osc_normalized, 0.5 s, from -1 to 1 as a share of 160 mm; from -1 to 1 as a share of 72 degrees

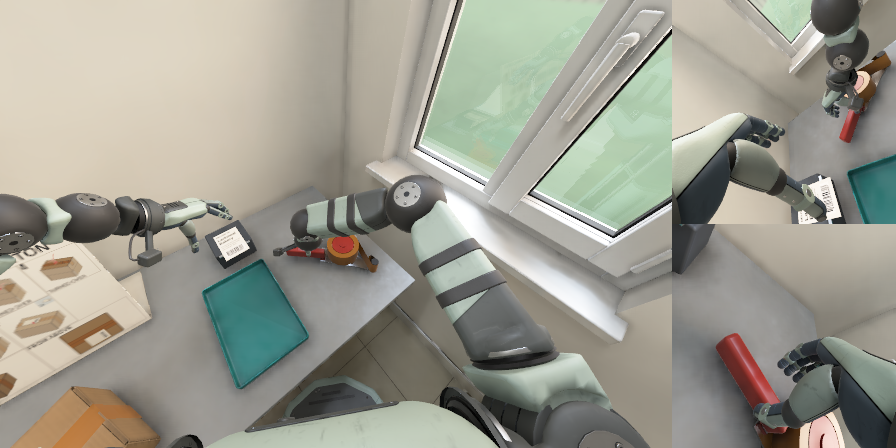R 559 22 65, 0 -1 -100, 100 0 0, 48, tips 13 9 104, 17 69 105, 4 70 105, -11 70 102. L 478 222 279, 13 -11 -99, -75 63 -17, 81, tips 13 10 103, 17 -87 105, 4 -89 106, -11 -90 102. Base. Head -8 50. Camera 131 -8 673, 64 -9 -76, -14 -99 0

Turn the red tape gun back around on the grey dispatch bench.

[-0.005, -0.013, -0.189, -0.001, 0.009, -0.001, -0.20, 0.000, 0.000, 0.000, 0.000, 0.000, 0.000, 0.000, 0.000, 0.000, 0.000, 0.000, 0.000, 0.000, 0.000, 0.000, 0.000, 0.000, 0.000, -1.00, 0.000, 0.000, 0.000, 0.000, 0.000, 0.000, 0.000, 0.000, 0.000, 0.000, 0.000, 0.000, 0.000, 0.000, 0.000, 0.000, 0.000]
